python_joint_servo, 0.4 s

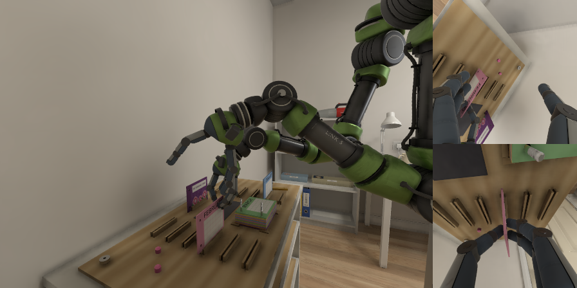R joints -42 18 88 -10 -59 -126, 518 223 111, 0 50 -87, -100 0 0, 0, tips 0 -7 145, 12 9 146, -12 9 146. L joints 10 -10 139 -26 -61 -159, 488 368 242, 44 30 -85, 71 47 53, 117, tips 0 67 146, 12 -67 147, -12 -66 147. Torso joints 644. Base. Camera 242 731 357, 48 -87 -11, -88 -48 -3
right.servo_j([-0.735, 0.323, 1.543, -0.168, -1.037, -2.193])
right.gripper.move(0.000)
right.move_thumb(0.000, -0.007, 0.145)
right.move_index(0.012, 0.009, 0.146)
right.move_middle(-0.012, 0.009, 0.146)
left.servo_j([0.176, -0.177, 2.426, -0.455, -1.066, -2.777])
left.gripper.move(0.117)
left.move_thumb(0.000, 0.067, 0.146)
left.move_index(0.012, -0.067, 0.147)
left.move_middle(-0.012, -0.066, 0.147)
torso.move(0.644)
base.move(0.000, 0.000, 0.000)

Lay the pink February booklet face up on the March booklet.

right.servo_j([-0.557, 0.361, 1.703, 0.110, -1.374, -2.301])
right.move_thumb(0.000, 0.009, 0.137)
right.move_index(0.012, -0.004, 0.141)
right.move_middle(-0.012, -0.004, 0.141)
left.servo_j([-0.119, -0.293, 2.454, -0.583, -0.919, -2.684])
left.gripper.move(0.116)
